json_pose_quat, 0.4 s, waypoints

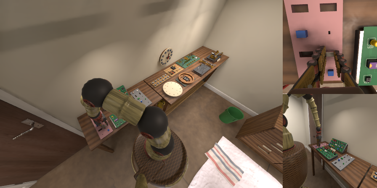R 485 225 37, 1 0 -100, -1 -100 0, 20. Base. Camera 34 148 959, 45 -38 -81, -64 -77 0
{"arm": {"position": [0.485, 0.225, 0.037], "rotation": [0.001, -1.000, 0.006, -0.004], "gripper": 0.020}, "base": [0.000, 0.000, 0.000]}

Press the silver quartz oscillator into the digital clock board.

{"arm": {"position": [0.484, 0.225, 0.041], "gripper": 0.010}}
